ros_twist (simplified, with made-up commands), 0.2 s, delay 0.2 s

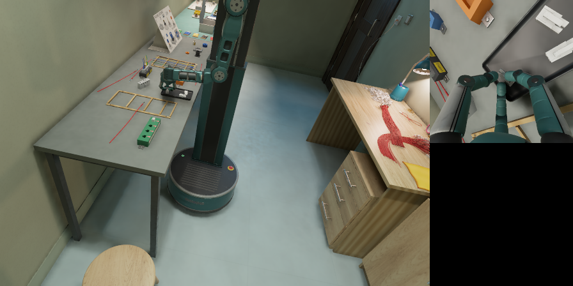R -17 -328 836, -44 -16 -88, 83 31 -47, 14, tips 0 -15 152, 14 8 152, -13 7 152. Base. Camera 1385 130 1620, -78 -5 -62, -20 97 16

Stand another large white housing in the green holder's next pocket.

twist: {linear: {x: -0.001, y: 0.000, z: -0.002}, angular: {x: 0.00, y: 0.00, z: 0.00}}
gripper: {position: 0.005}
thumb: {thumb_x: 0.000, thumb_y: 0.015, thumb_z: 0.006}
index: {index_x: -0.009, index_y: -0.004, index_z: 0.003}
middle: {middle_x: 0.011, middle_y: -0.007, middle_z: 0.004}
cmd_vel: {linear: {x: 0.000, y: 0.000}, angular: {z: 0.00}}
